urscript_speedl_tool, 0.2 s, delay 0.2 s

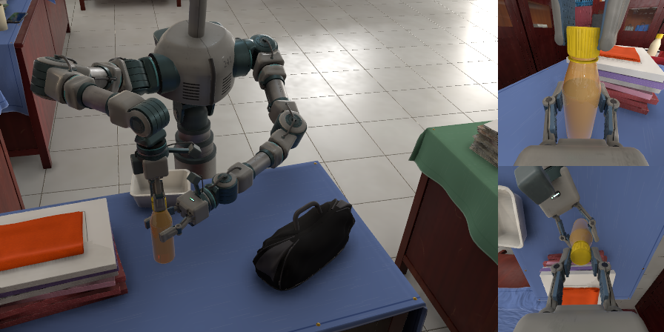R -188 732 871, 1 100 -1, 34 -1 -94, 32. L -194 818 863, -72 5 -69, -69 1 72, 51. Base. Camera 922, 2 59 81, 100 -3 0

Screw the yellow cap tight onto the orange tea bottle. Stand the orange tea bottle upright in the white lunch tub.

speedl(in_tool([0.000, 0.000, 0.000, 0.02, -0.03, 0.02]), a=5) # right
rq_move(116) # right
speedl(in_tool([0.000, 0.000, 0.000, 0.00, 0.00, 0.00]), a=5) # left
rq_move(144) # left
set_base([0.000, 0.000, 0.00])
